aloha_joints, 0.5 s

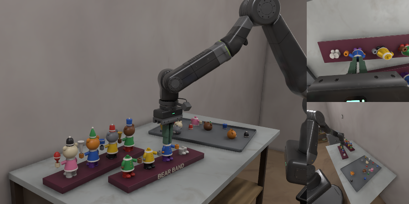R joints -30 49 74 0 57 -128, 585 230 101, 0 0 -100, 37 93 0, 7. Torso joints 441. Base. Camera 254 1192 458, 37 -91 -21, -93 -38 2
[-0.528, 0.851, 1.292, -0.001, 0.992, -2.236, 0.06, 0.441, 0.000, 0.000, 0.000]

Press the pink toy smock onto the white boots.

[-0.526, 0.841, 1.287, 0.001, 1.009, -2.232, 0.18, 0.441, 0.000, 0.000, 0.000]
